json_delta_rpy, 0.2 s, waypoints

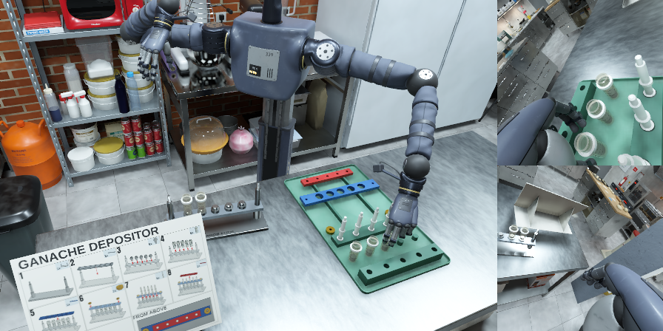R 380 -270 402, 0 0 -100, 100 0 0, 96, tips 15 -12 123, 21 106 124, 4 106 125, -13 107 122, -28 104 102. L 474 578 72, 0 0 -100, -100 0 0, 46, tips 15 -16 125, 24 -77 126, 6 -77 125, -10 -40 66, -21 -39 60. Base. Camera 1364 475 914, -74 -31 -60, -40 92 2

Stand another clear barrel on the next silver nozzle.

{"right": {"position": {"x": -0.2, "y": -0.4, "z": -0.1}, "thumb": {"thumb_x": 0.0, "thumb_y": 0.1, "thumb_z": 0.0}, "ring": {"ring_x": 0.0, "ring_y": -0.1, "ring_z": 0.0}}, "left": {"position": {"x": 0.1, "y": 0.3, "z": -6.6}, "rotation": {"roll": 0.1, "pitch": -0.1, "yaw": 0.0}, "grip": 0.45, "thumb": {"thumb_x": 0.0, "thumb_y": -1.4, "thumb_z": -0.1}, "index": {"index_x": -0.4, "index_y": 1.5, "index_z": -0.5}, "middle": {"middle_x": 0.0, "middle_y": 1.5, "middle_z": -0.5}, "ring": {"ring_x": -0.1, "ring_y": 0.0, "ring_z": -0.6}, "little": {"little_x": 0.2, "little_y": -0.8, "little_z": -0.4}}}
